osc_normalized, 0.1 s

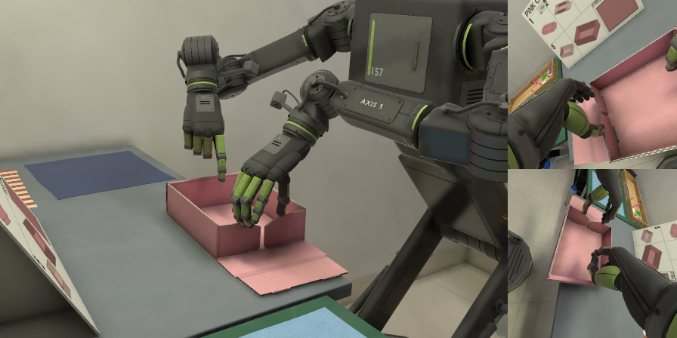R 449 -130 96, -6 -12 -99, 39 91 -14, 0, tips 33 78 95, 29 110 121, 5 41 64, -10 37 58, -22 37 55. L 471 85 72, 1 -1 -100, -100 -2 -1, 63, tips 15 -8 124, 21 -86 125, 4 -87 125, -12 -89 121, -27 -91 109. Base. Camera 981 828 438, -53 -79 -31, -84 54 3

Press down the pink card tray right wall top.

[-0.007, 0.035, -0.062, 0.000, 0.000, 0.000, 0.99, 0.000, 0.000, 0.000, 0.000, 0.000, 0.000, 0.000, 0.000, 0.000, 0.000, 0.000, 0.000, 0.000, 0.000, 0.000, 0.001, 0.001, 0.023, 0.000, 0.000, 0.000, -0.06, -0.002, -0.057, -0.002, -0.003, 0.075, -0.001, 0.000, 0.065, 0.000, 0.000, 0.067, 0.000, 0.000, 0.068, 0.006, 0.000, 0.000, 0.000]
